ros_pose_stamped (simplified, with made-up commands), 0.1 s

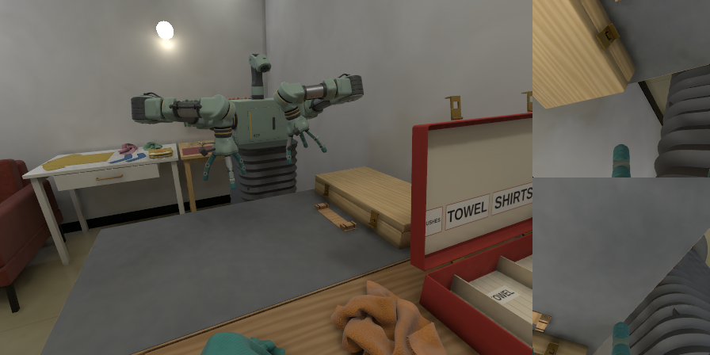R 423 -263 189, 0 0 -100, -100 0 0, 142, tips 0 -82 147, 71 41 147, -71 41 146. L 390 74 238, 6 35 -94, 3 -94 -34, 142, tips 0 82 147, 71 -41 147, -71 -41 147. Base. Camera 1248 -411 484, -88 32 -34, 35 94 -3
right_pose: {position: {x: 0.4234, y: -0.2635, z: 0.1889}, orientation: {x: -0.708, y: 0.706, z: 0.001, w: 0.000}}
right_gripper: {position: 0.1421}
right_thumb: {thumb_x: 0.0000, thumb_y: -0.0823, thumb_z: 0.1466}
right_index: {index_x: 0.0715, index_y: 0.0411, index_z: 0.1465}
right_middle: {middle_x: -0.0713, middle_y: 0.0409, middle_z: 0.1464}
left_pose: {position: {x: 0.3902, y: 0.0738, z: 0.2384}, orientation: {x: -0.984, y: -0.010, z: -0.034, w: 0.176}}
left_gripper: {position: 0.1421}
left_thumb: {thumb_x: 0.0000, thumb_y: 0.0821, thumb_z: 0.1468}
left_index: {index_x: 0.0708, index_y: -0.0408, index_z: 0.1466}
left_middle: {middle_x: -0.0711, middle_y: -0.0409, middle_z: 0.1467}
base: {forward: 0.0000, left: 0.0000, turn_left: 0.000}

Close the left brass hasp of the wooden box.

right_pose: {position: {x: 0.4235, y: -0.2636, z: 0.1888}, orientation: {x: -0.708, y: 0.706, z: 0.000, w: 0.000}}
right_thumb: {thumb_x: 0.0000, thumb_y: -0.0822, thumb_z: 0.1466}
right_index: {index_x: 0.0714, index_y: 0.0411, index_z: 0.1466}
right_middle: {middle_x: -0.0705, middle_y: 0.0411, middle_z: 0.1467}
left_pose: {position: {x: 0.3904, y: 0.0737, z: 0.2406}, orientation: {x: -0.984, y: -0.010, z: -0.033, w: 0.172}}
left_thumb: {thumb_x: 0.0000, thumb_y: 0.0827, thumb_z: 0.1463}
left_index: {index_x: 0.0714, index_y: -0.0409, index_z: 0.1468}
left_middle: {middle_x: -0.0713, middle_y: -0.0409, middle_z: 0.1466}
